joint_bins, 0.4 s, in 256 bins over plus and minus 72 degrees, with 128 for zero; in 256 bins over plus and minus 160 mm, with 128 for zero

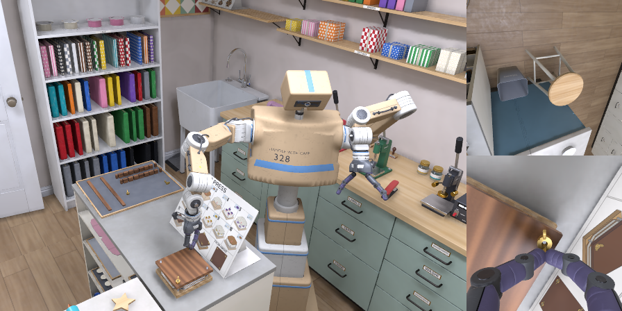R joints 102 38 -121 62 -76 19 -41, 457 -426 945, -4 -2 -100, -91 42 3, 0, tips 0 -6 145, 0 7 145. L joints 148 22 -116 113 -71 22 37, 419 205 1193, 42 7 -91, 68 63 37, 126, tips 0 101 127, 0 -100 130. Torso joints 547. Base. Camera 1688 -283 2031, -88 0 -48, -3 100 5

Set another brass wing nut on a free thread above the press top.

126 127 127 118 129 135 205 0 128 128 128 128 128 128 128 128 128 128 128 128 128 255 128 128 128 128 128 128 129 128 128 128
